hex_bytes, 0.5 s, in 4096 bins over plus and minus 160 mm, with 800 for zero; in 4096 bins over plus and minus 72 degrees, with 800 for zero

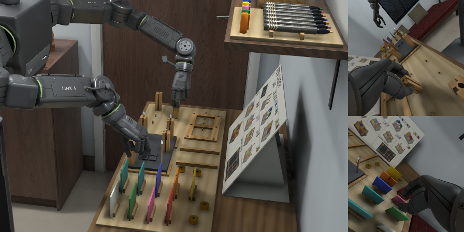R -75 707 1202, 0 100 0, 99 0 -14, 18, tips 13 24 105, 20 55 106, 5 55 105, -8 34 56, -18 32 50. L 41 796 1722, 0 100 0, 16 0 99, 16, tips 13 -25 104, 20 -54 105, 5 -54 105, -8 -34 52, -17 -33 46. Base. Camera 868, 2 44 90, 100 -4 0

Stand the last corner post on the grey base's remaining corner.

800800800800800800C478008008008008008008008008008008008008008008007FA5CF335800800800FAE8008008008008008008008008008028017E57F87FF7E5800800800
